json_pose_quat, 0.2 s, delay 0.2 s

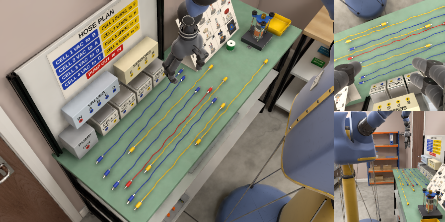R 575 -52 410, 0 1 -100, 64 77 1, 86, tips 0 -60 177, 15 48 178, -15 48 178. Base. Camera 356 702 1319, 20 -52 -83, -93 -36 0
{"arm": {"position": [0.575, -0.052, 0.410], "rotation": [0.000, 0.340, 0.940, 0.005], "gripper": 0.086, "thumb": [0.000, -0.060, 0.177], "index": [0.015, 0.048, 0.178], "middle": [-0.015, 0.048, 0.178]}, "base": [0.000, 0.000, 0.000]}

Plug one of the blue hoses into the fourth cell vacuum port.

{"arm": {"position": [0.595, -0.166, 0.380], "rotation": [0.002, 0.486, 0.874, 0.003], "gripper": 0.054, "thumb": [0.000, -0.044, 0.170], "index": [0.015, 0.029, 0.160], "middle": [-0.015, 0.029, 0.160]}}
